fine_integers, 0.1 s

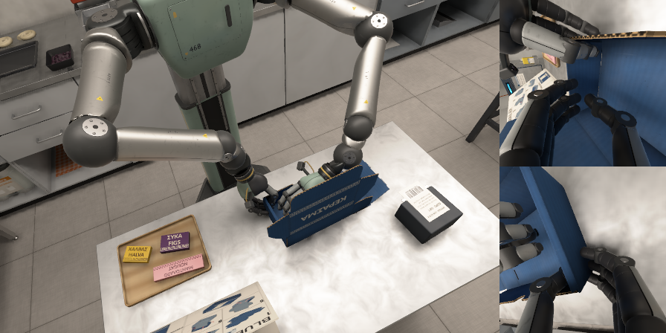R 484 -70 37, 34 20 -92, -40 -85 -33, 8, tips 0 -11 145, 23 6 143, 0 15 146, -23 10 145. L 559 -37 76, -4 -81 -58, 15 57 -81, 4, tips 0 12 145, 23 -16 149, 0 -10 147, -23 -10 147. Base. Camera 896 -281 867, -56 24 -80, 52 85 -11
48419,-7037,3738,-27492,6706,-4131,818,0,-1081,14488,2303,552,14312,0,1506,14571,-2303,1035,14483,55854,-3710,7630,2282,27526,-14239,359,0,1159,14481,2303,-1576,14875,0,-971,14657,-2303,-975,14678,0,0,0

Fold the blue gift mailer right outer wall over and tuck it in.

48446,-7088,3758,-27450,6700,-4142,36,0,124,13986,2303,47,14109,0,98,14064,-2303,1125,14486,56606,-3763,9036,4160,26214,-14690,399,0,1173,14529,2303,-1026,14725,0,-1004,14670,-2303,-1005,14690,-1,11,3
